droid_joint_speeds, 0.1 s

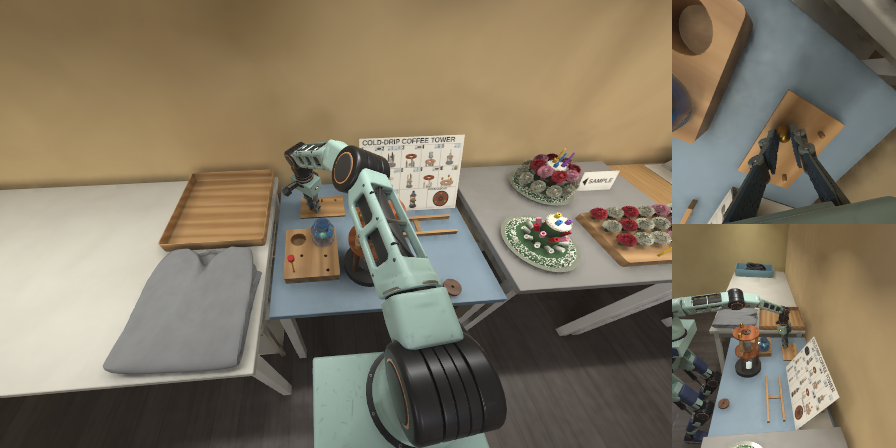R joints -5 77 31 48 -46 59 80, 706 166 39, 13 -12 -98, 68 73 0, 21. Torso joints 352. Base. Camera -3 129 764, 64 -5 -76, -8 -100 0

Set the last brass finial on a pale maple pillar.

[0.04, -0.33, 0.03, 0.15, 0.11, 0.18, -0.04, 0.92, 0.000, 0.000, 0.000, 0.00]
